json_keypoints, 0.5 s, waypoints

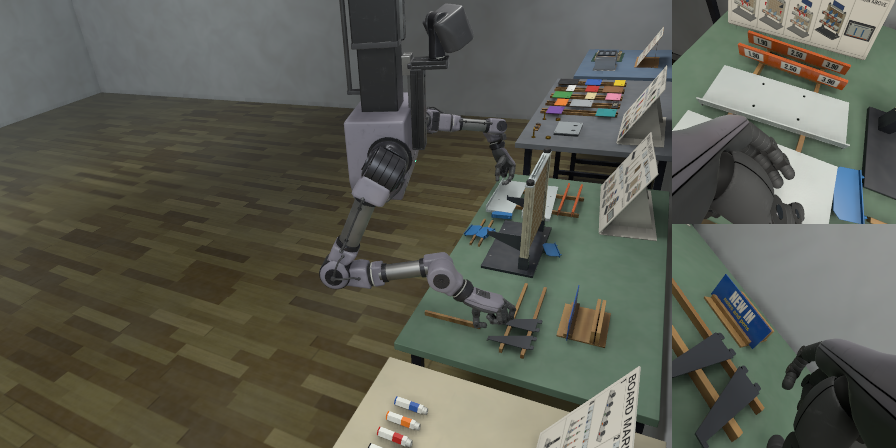R 349 -303 86, 26 -11 -96, 96 11 25, 29, tips 15 16 109, 24 77 109, 5 44 74, -11 40 66, -27 37 60. L 357 613 107, -23 -66 -72, -79 -31 53, 24, tips 15 -27 124, 22 -66 126, 5 -66 125, -11 -40 66, -27 -38 59. Base. Camera 322 -1490 1095, -29 83 -49, 96 27 -10
{"right": {"points": [318.3, -289.4, 200.6, 325.6, -305.7, 79.4, 373.2, -300.5, 91.6], "thumb": [15.4, 15.7, 108.8], "index": [23.6, 76.6, 109.4], "middle": [5.0, 43.5, 74.1], "ring": [-11.3, 40.3, 65.9], "little": [-27.0, 37.5, 59.7]}, "left": {"points": [385.0, 691.2, 193.1, 340.0, 605.8, 118.5, 374.4, 619.4, 95.1], "thumb": [15.4, -27.2, 124.5], "index": [22.2, -66.2, 125.5], "middle": [5.0, -65.9, 125.3], "ring": [-11.3, -40.0, 65.7], "little": [-27.1, -37.9, 59.5]}, "base": [0.0, 0.0, 0.000]}

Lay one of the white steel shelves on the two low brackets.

{"right": {"points": [319.8, -290.0, 201.2, 327.7, -306.1, 80.1, 374.8, -300.9, 92.3], "index": [23.8, 76.2, 110.1], "middle": [5.0, 43.7, 73.6], "ring": [-11.5, 40.2, 65.7], "little": [-27.3, 37.3, 59.2]}, "left": {"points": [387.1, 690.5, 193.5, 341.7, 605.2, 119.0, 376.5, 618.8, 95.4], "thumb": [15.3, -27.3, 124.5], "index": [22.3, -66.1, 125.6], "middle": [5.0, -65.8, 125.4], "ring": [-11.5, -40.5, 65.6], "little": [-27.1, -37.9, 59.6]}, "base": [-5.8, 0.3, 0.021]}
